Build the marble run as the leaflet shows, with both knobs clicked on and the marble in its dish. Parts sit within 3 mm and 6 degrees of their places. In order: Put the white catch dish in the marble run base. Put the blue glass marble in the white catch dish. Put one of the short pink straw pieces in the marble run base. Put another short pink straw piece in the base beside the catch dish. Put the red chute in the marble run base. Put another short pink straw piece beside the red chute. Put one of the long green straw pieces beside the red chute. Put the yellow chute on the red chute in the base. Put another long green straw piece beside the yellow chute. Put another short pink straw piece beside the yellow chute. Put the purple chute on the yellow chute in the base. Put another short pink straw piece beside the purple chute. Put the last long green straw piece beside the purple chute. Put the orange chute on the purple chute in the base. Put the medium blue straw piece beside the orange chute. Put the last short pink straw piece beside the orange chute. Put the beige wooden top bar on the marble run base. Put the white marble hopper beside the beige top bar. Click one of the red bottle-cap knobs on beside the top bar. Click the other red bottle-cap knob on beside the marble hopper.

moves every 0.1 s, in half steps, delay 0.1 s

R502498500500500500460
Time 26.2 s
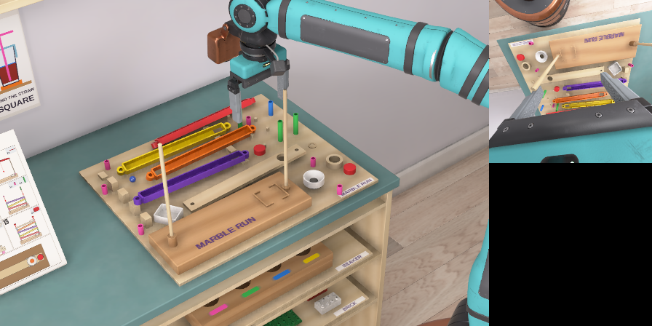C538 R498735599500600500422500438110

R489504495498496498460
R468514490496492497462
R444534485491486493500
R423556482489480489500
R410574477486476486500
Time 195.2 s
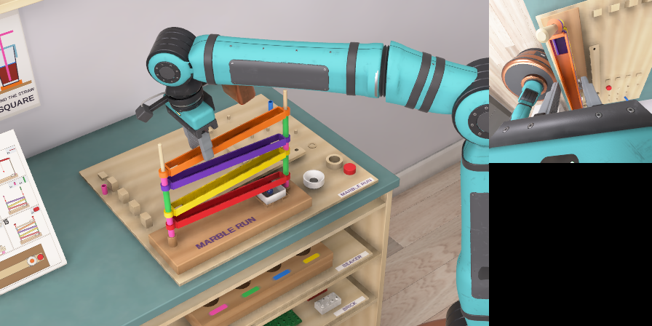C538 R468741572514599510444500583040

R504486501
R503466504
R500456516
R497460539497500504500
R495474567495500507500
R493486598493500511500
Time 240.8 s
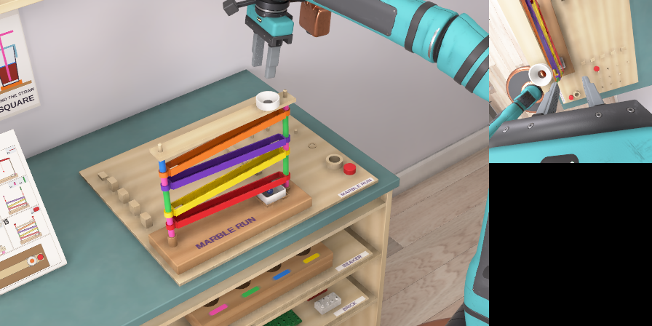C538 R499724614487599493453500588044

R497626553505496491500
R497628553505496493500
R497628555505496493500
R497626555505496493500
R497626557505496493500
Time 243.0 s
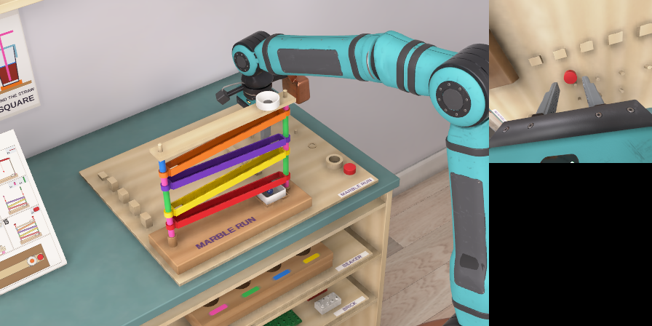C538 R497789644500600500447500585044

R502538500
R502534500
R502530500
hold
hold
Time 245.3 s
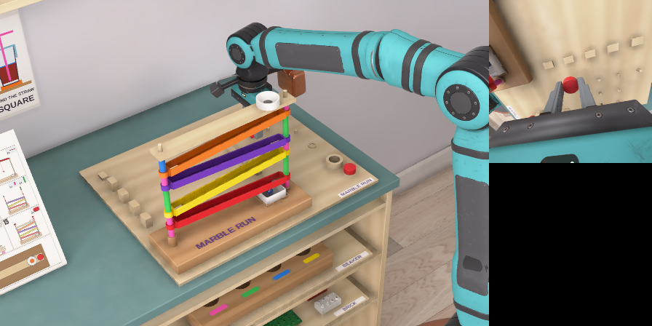C538 R492775636500600500446500584028

R451390404
R451392402
R449394402498498500500
R451394402498498500500
R451394402
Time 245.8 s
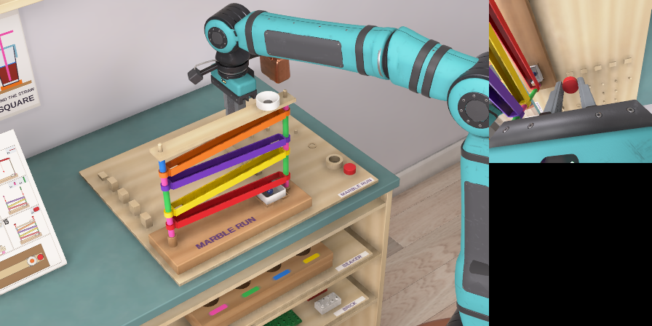C538 R483756619500600501445499583028

R451394402498496500500
R449396400
R448400396
R446408392
R443416386498498502500
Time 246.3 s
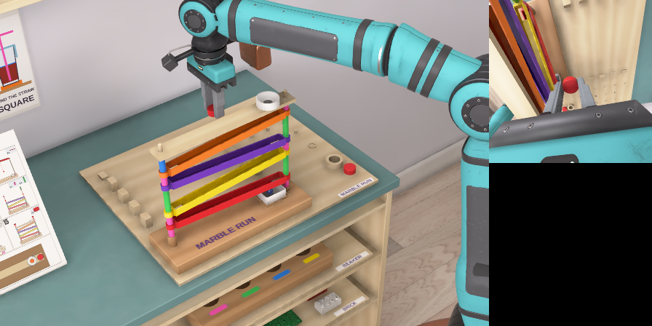C538 R472734598500600501443500582028

R440430381
R437442375498496502500
R435456373
R435470375498496500500
R446482394
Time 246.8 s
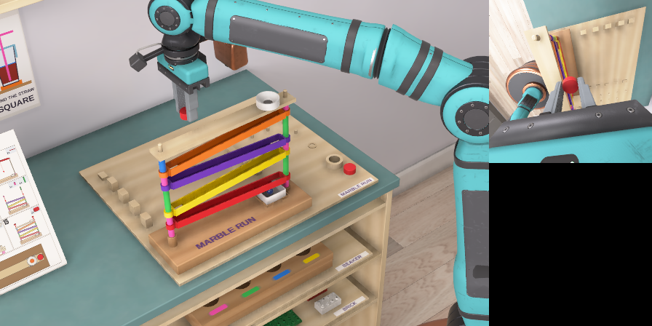C538 R459722575500600501442499581028

R459488417
R475494449
R488496473
hold
hold
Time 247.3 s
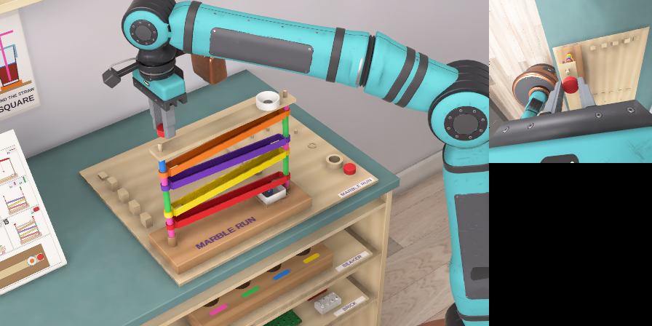C538 R452721562500600500441500581028

hold
hold
R502498500
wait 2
R497502496
R493508491
R490512487
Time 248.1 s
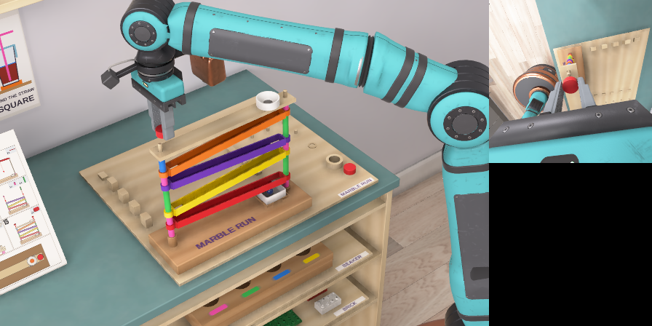C538 R451721561500600500441500581028

R490514487
R493516491
R497520496
R500524498
R502524500
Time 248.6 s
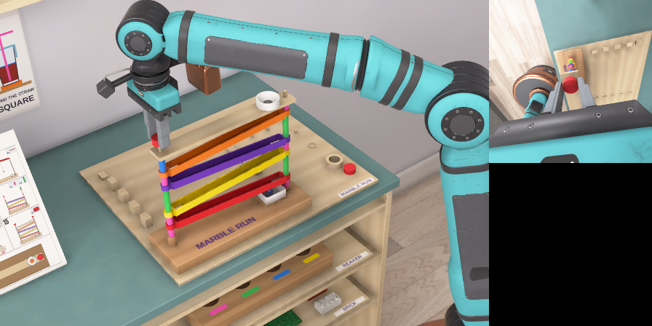C538 R449725559500600500441500581028

R504522499
R502520500
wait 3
R502504500
R502496500
R502494500
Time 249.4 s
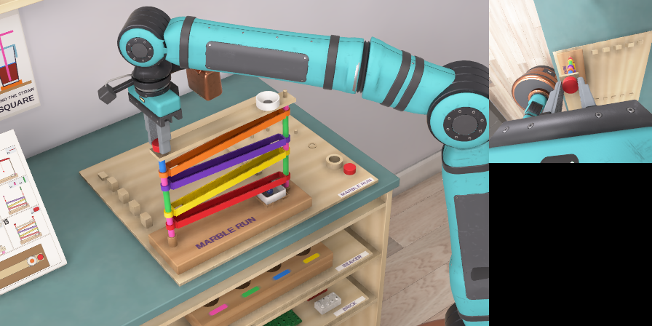C538 R449727559500600500441500581028

hold
hold
hold
R502494500500500502515
hold
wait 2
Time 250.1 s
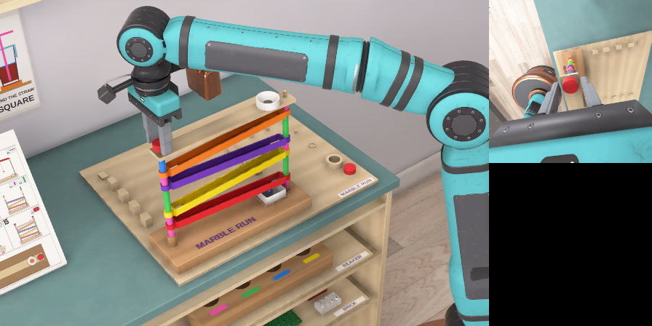C538 R449727559500600500441500581043

R506486501
R510468503
R526458513500504500500
R550464530500506500500
R579476548500512500500
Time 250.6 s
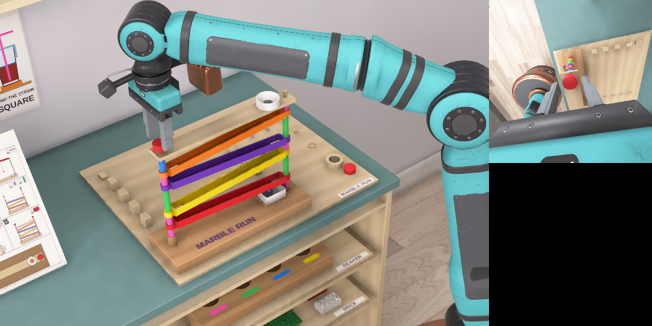C538 R451723560499600500442500581043

R603484563500514500500
R619490573500518500503
R627490578500518500500
R629492580500518500500
R629492580502518500500
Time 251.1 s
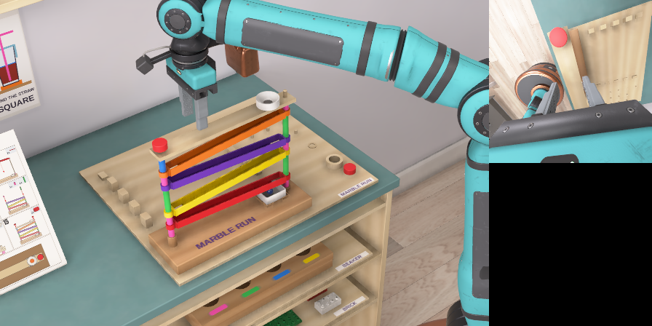C538 R471721573499600499450500587046

R629492580502518498500
R630490582502520498500
R630492582502520498500
R630494582502520500500
R629506580502520500500
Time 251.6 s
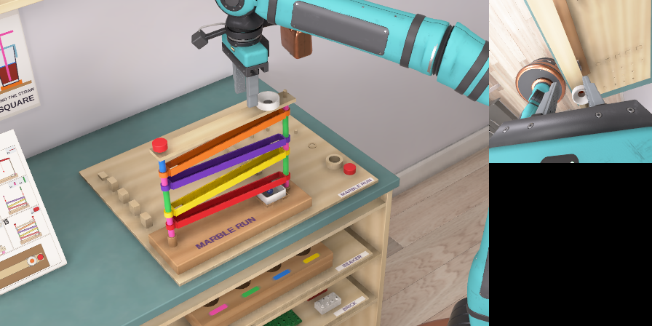C538 R493719587499600499461500592046

R627522578502520500500
R621546575500522498500
R610568570500522498500
R599590562502522498500
R584608554502520498500
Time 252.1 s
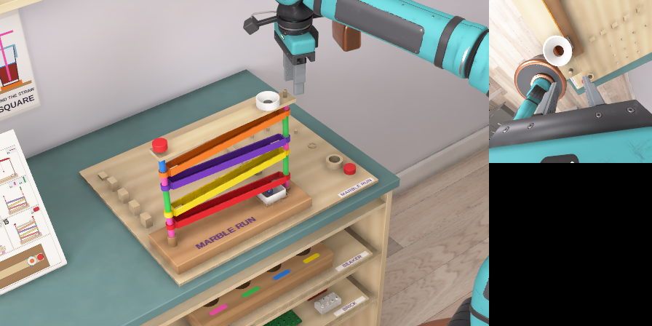C538 R519727604499600499475501597046

R574620545502520498500
R566628540502520498500
R561632536502520498500
R559634535502520500500
R559634535502518500500
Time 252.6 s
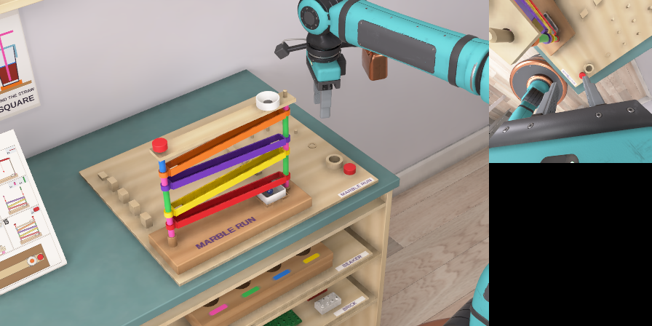C538 R532748612499600499487501599046

R559632535502518500500
R559630535502518498500
R557628535502518498500
R552616529502518498500
R544594525500514500500
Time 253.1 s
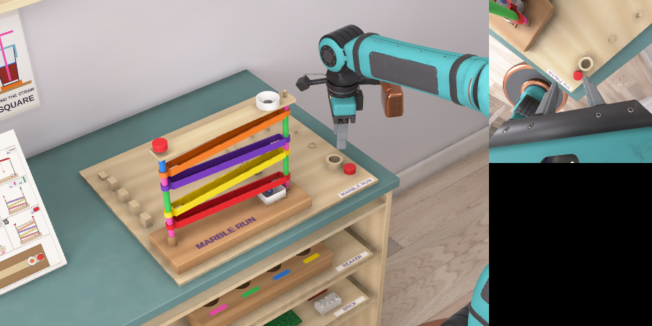C538 R543775619500600500499500600046

R530564516500510500500
R517536508
hold
hold
hold
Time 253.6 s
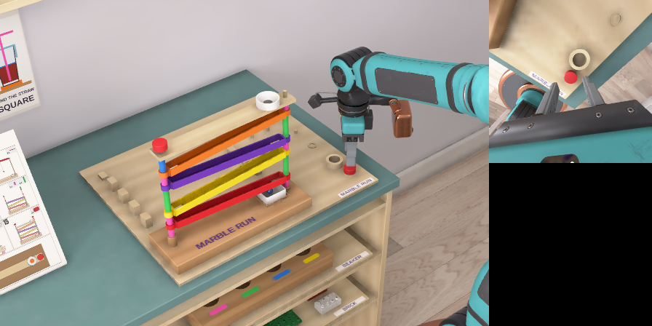C538 R549788622500600499506501600046

hold
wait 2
R500512500
R502526500
R502536500
R502538498
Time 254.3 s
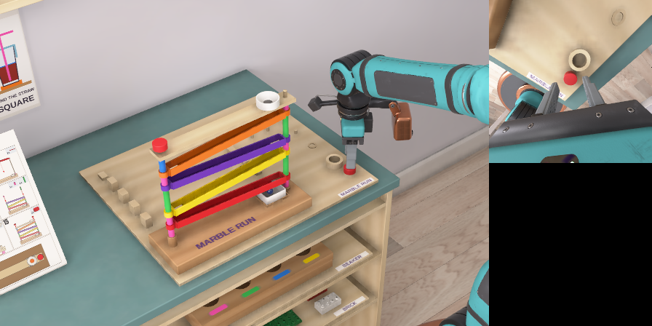C538 R549791622500600499506501600046

R502534498
R502530498
hold
R500510498
hold
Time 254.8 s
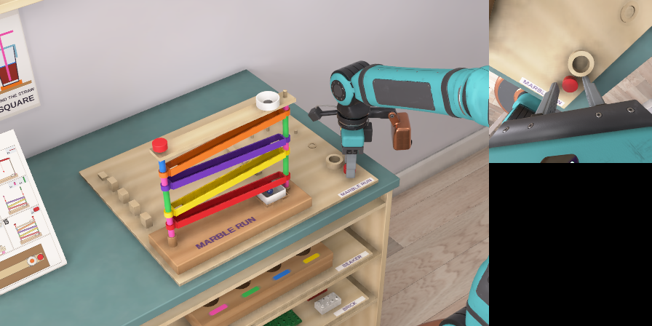C538 R549797622500600500506500600046

hold
hold
R502498500500500500473
hold
hold
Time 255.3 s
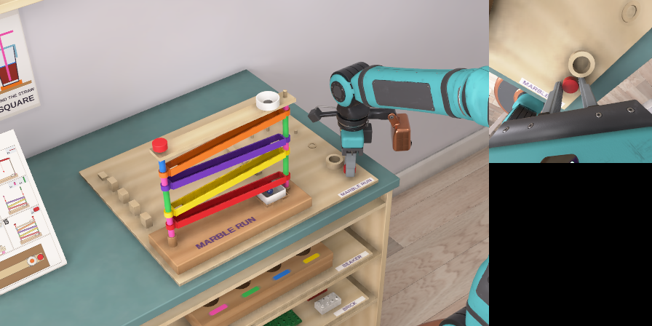C538 R549797622500600500506500600028

hold
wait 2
R500474498
R500448498502498500500
R497412496502492500500
R496386497500484500500
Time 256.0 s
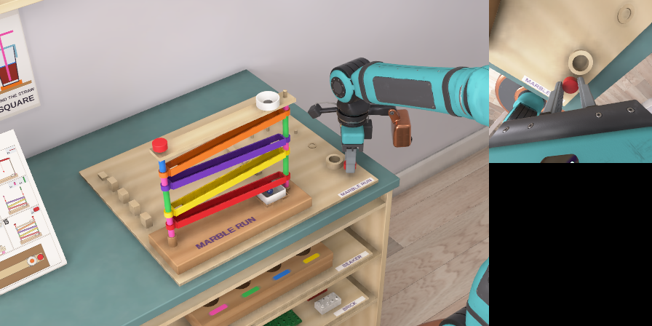C538 R549791622500600500505500600028

R491366493500476500500
R485356492500470500500
R474354483500468500500
R463358477500468500500
R445366467498468500500
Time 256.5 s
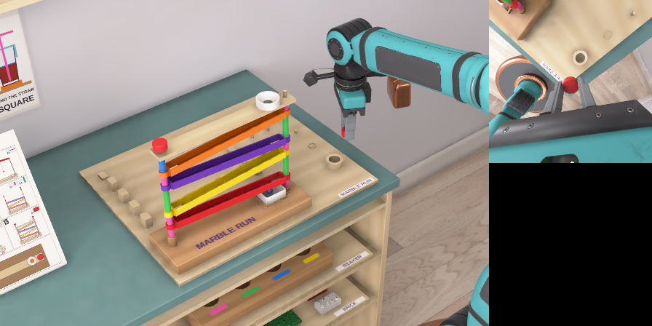C538 R545764620500600500487500599028

R432372460498468500500
R423378454498468502500
R419382450500468502500
R417382448500468502500
R415384449500468500500
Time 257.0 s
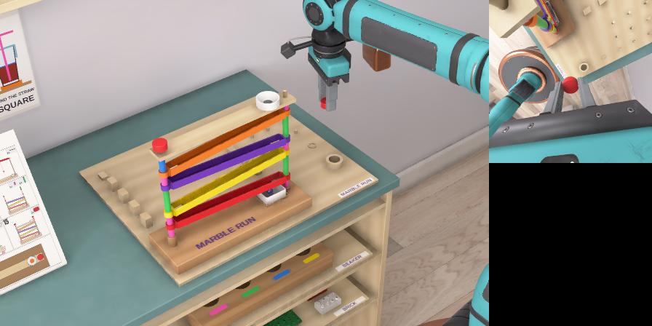C538 R531740612500600501466499594028

R417388450498468500500
R421396454498470500500
R432420458498476502500
R445446467498482502500
R463472479
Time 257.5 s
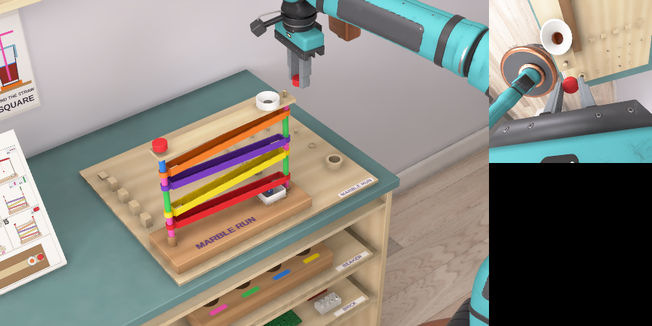C538 R516722604500600500449500586028

hold
hold
R499496496500498500500
hold
hold
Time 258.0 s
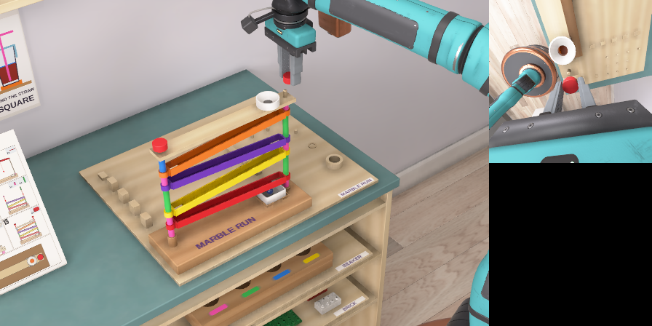C538 R513721603500600500447500585028

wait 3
R496504497
R491510493
R487514490
R486516488
R491518491
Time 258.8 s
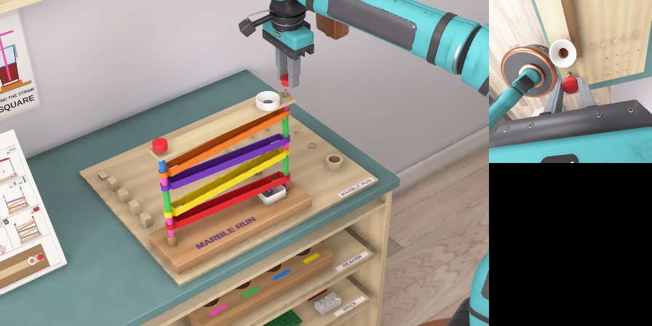C538 R512722602500600500447500585028

R495520495
R500522498
R502524498
R502524498
R502522498
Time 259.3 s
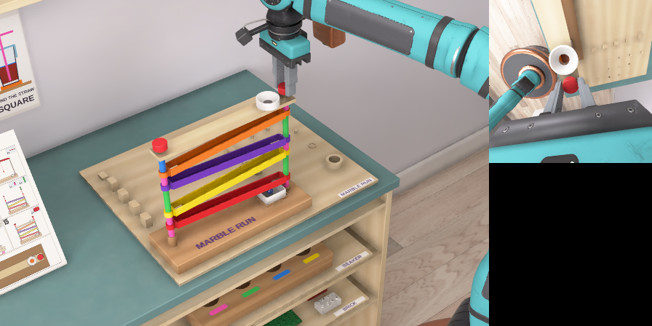C538 R511726601500600500447500585028

hold
R502514500
R502514500498500500500
hold
hold
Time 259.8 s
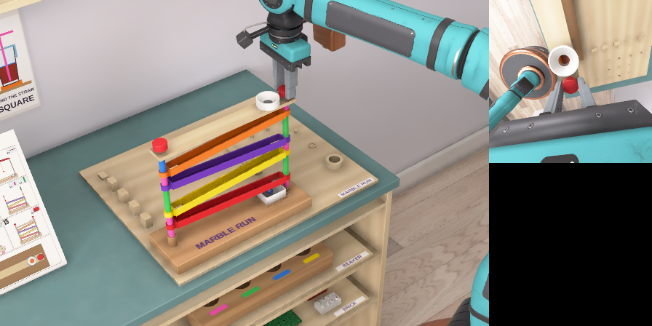C538 R511727601499600500447500585028

hold
R502504500
R502496500
R502494500
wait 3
R502494498500500500515
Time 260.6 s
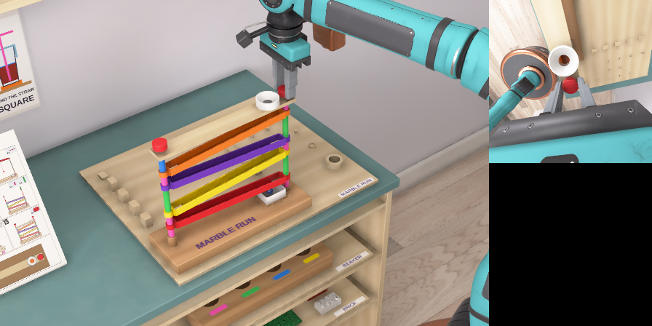C538 R511727601499600499447500585028

hold
hold
R502498500
R502484500500500500540
R502458500500500500540
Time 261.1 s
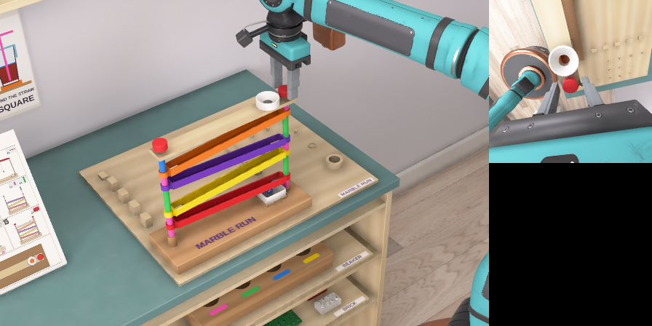C538 R511727601499600499447500585064

R502426500500500500540
R502396500502500500527
R502390498
R504400497
R504428497
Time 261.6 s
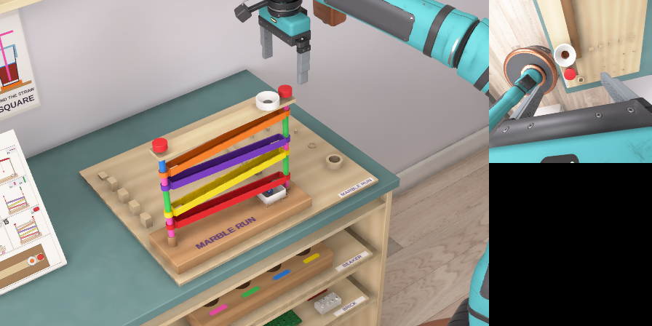C538 R510710601500600500447500585110

R504458497
R502480498
hold
hold
hold
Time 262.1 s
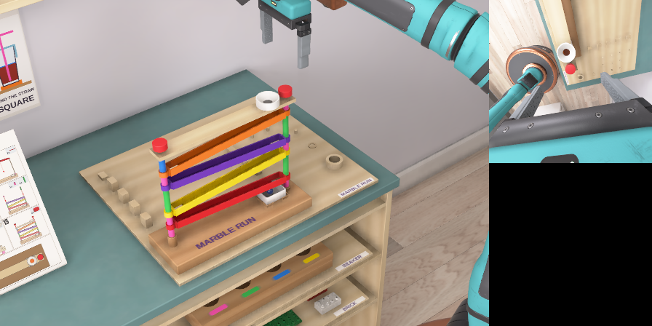C538 R511704601500600500447500585110

hold
hold
hold
hold
hold
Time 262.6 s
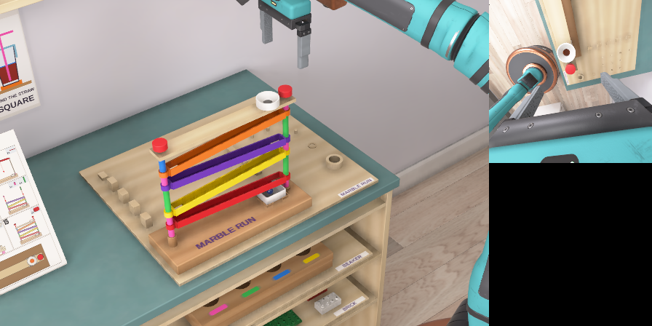C538 R511704601500600500447500585110

hold
hold
hold
hold
hold
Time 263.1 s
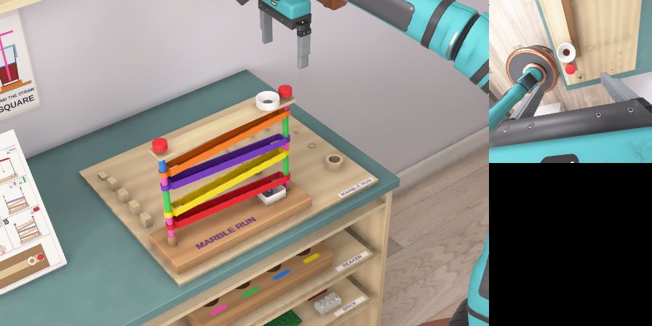C538 R511704601500600500447500585110

done
